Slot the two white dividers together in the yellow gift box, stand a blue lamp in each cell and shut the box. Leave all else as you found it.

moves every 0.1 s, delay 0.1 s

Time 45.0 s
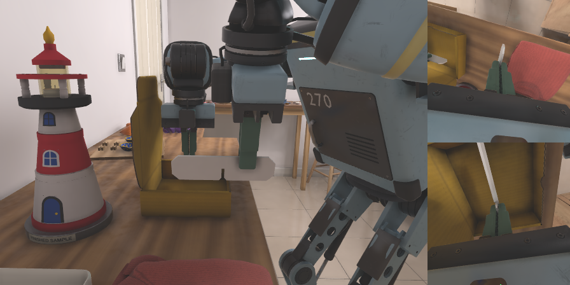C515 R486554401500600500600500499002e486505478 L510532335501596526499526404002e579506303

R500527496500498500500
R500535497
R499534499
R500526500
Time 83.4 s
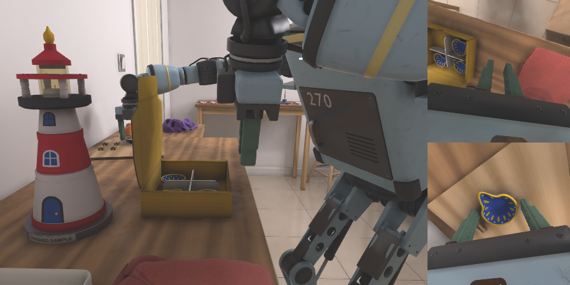C515 R420570518500600500599500484076e494505539 L511533347500597526501526403020e578505303

hold
hold
R500497500
R501482499500503500495
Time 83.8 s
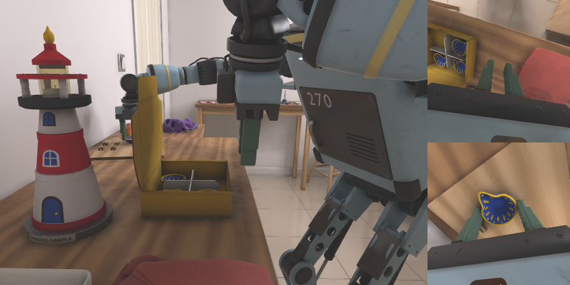C515 R420570518500600500599500484063e494504539 L511533347500597526501526403020e578504303

R503466497500506500500
R510467489500507500500
R519477480500507500500
R527487470500507499500
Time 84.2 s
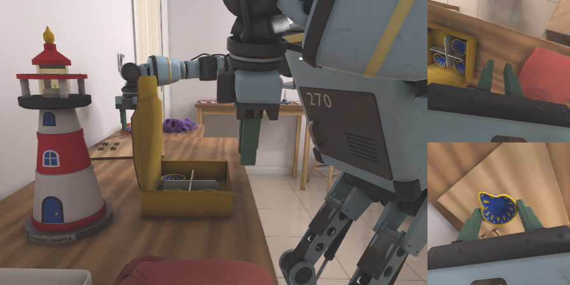C515 R422559516500600500597500477062e495500542 L511533347499597526501526403020e578504303

R533494463500507499500e507496511
R536498459500507499500e504497507
R537498458499507500500e502498504
R537498459499507500500e501501501
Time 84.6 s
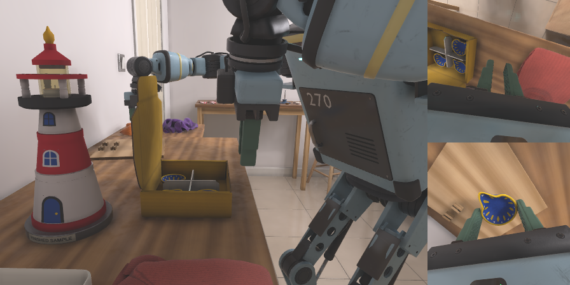C515 R438555498500600500594500465062e498499547 L511533347500597526501526403020e578505303

R536498460500507499500e497502495
R536499459500507499500e495500493
R536499458500508499500
R536498458499508500500
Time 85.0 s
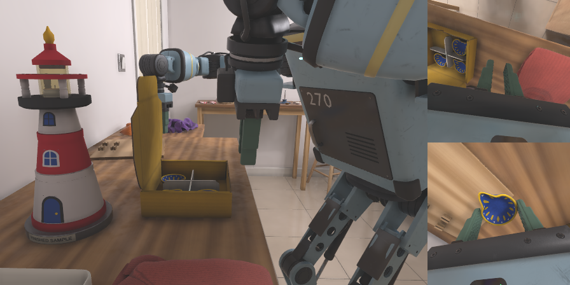C515 R452555483500600500590500456062e497499546 L511533347500597526501526403020e578505303

R535498458499507500500
R535499458500507499500
R533499458500507499500
R532500456500507500500e485501469
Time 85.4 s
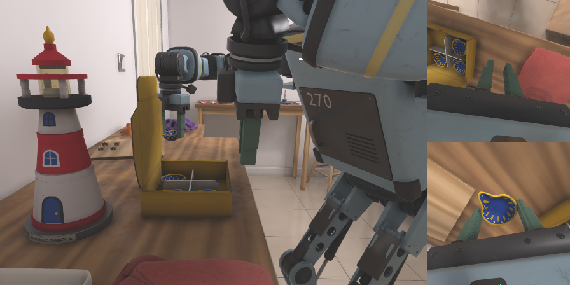C515 R468554465500600500584500446062e493501538 L511533347500597526501526403020e578505303

R531501456500507500500
R529502455500508500500
R528503453499508500500
R526503452499507499500
